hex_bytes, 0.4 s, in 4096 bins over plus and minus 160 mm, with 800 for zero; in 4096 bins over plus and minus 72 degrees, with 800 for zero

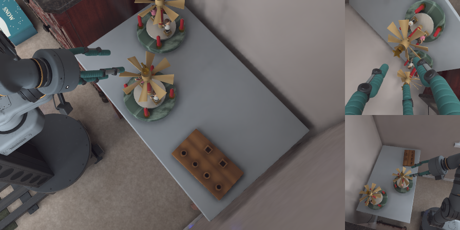R -169 721 370, 56 71 44, -55 71 -45, 60. Camera 1051, 0 95 31, 100 0 0

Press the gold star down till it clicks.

done
